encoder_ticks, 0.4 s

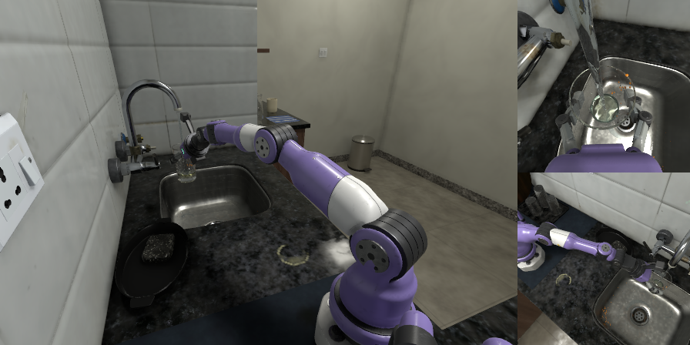R joints 26 64 41 0 21 0, 572 -273 128, 73 -35 -59, -43 -90 0, 62. Camera 39 317 442, 38 -82 -43, -91 -42 0
2340,2776,2512,2044,2290,2048,62

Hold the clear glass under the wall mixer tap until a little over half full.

2340,2775,2512,2044,2290,2048,52
